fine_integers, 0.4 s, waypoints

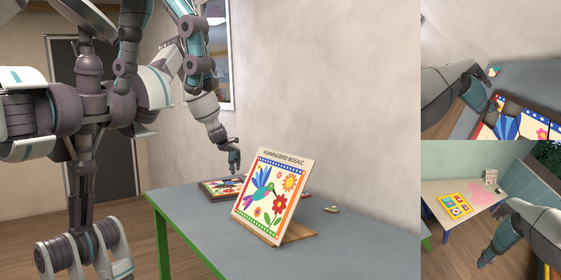R 648 -244 546, 0 0 -100, 100 0 0, 119, tips 21 -14 152, 30 130 154, 6 130 155. L -151 908 80, 2 8 -100, 28 -96 -7, 28, tips 21 -25 153, 22 -91 155, 9 -54 93. Base. Camera 969 -515 538, -66 73 -16, 75 66 -6
64818,-24411,54618,-22204,-22214,-53,11900,2128,-1360,15190,2994,12960,15360,574,13030,15450,-15075,90795,8031,-30309,-4239,-535,2762,2104,-2482,15334,2189,-9132,15490,870,-5436,9321,0,0,0

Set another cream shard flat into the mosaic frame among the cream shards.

64841,-24356,54612,-22200,-22212,-48,11900,2124,-1353,15192,2996,12954,15362,572,13023,15453,-18114,105639,6057,-28987,-11011,-1586,2797,2119,-2445,15336,2179,-9151,15487,865,-5386,9262,-5,-4,1
